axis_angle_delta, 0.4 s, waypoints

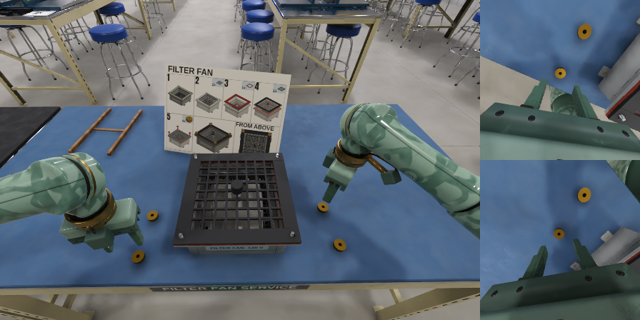R 472 -239 102, 0 0 -100, -78 62 0, 51. L 335 249 100, -1 0 -100, 24 -97 -1, 51. Base. Head 0 46. Camera 148 0 550, 69 0 -72, 0 -100 0

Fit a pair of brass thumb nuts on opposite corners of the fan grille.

right position: 0.2 -0.2 -8.7
left position: 0.2 -0.1 -8.4
base: 0.0 0.0 0.0
